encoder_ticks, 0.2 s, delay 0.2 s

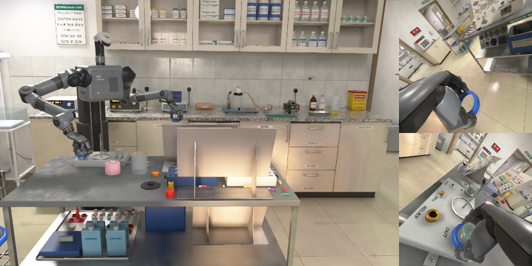R joints -21 73 -7 117 74 -37 -17, 435 -381 68, 0 1 -100, 84 55 0, 49, tips 16 14 123, 27 80 125, 6 79 125, -13 41 61. L joints -44 19 41 129 55 -66 -19, 241 545 113, -1 0 -100, -99 -16 1, 50, tips 17 -13 123, 27 -80 125, 6 -79 124, -14 -43 56. Torso joints 769. Base. Camera 2199 -1278 656, -66 71 -24, 73 68 2
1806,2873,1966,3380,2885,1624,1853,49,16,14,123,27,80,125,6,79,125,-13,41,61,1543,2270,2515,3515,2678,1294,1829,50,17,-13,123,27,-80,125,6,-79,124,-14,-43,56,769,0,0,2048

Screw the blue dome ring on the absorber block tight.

1802,2870,1966,3386,2864,1627,1878,49,16,12,124,27,81,125,6,80,125,-13,42,58,1542,2269,2515,3515,2678,1295,1828,35,18,-30,121,28,-72,124,5,-70,122,-13,-43,56,769,0,0,2048
